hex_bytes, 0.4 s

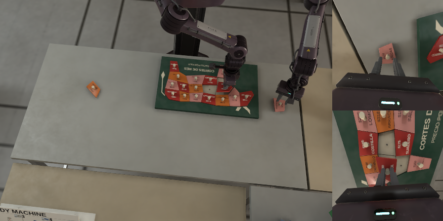R 302 1280 773, 0 100 0, 5 0 100, 12. L 574 1293 696, 0 100 0, -91 0 42, 30. Base. Camera 1345, 1 90 44, 100 -1 0

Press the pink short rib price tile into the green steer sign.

81180C8D5800800800FFF80E81D8ED800800800B95800800800
